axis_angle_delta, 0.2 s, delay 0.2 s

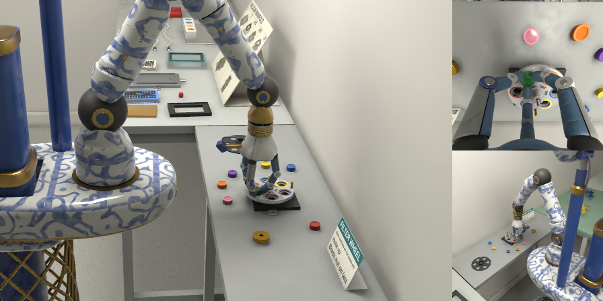R 422 -28 45, 0 0 -100, 49 87 0, 20, tips 0 -18 146, 15 9 147, -16 9 147. Base. Camera 161 -1380 817, 12 89 -44, 99 -12 4

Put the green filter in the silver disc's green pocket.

position: 0.0 0.0 0.0; gripper: 2.4; thumb: 0.0 -0.3 0.0; index: 0.2 0.2 0.0; middle: -0.2 0.2 0.0
base: 0.0 0.0 0.0
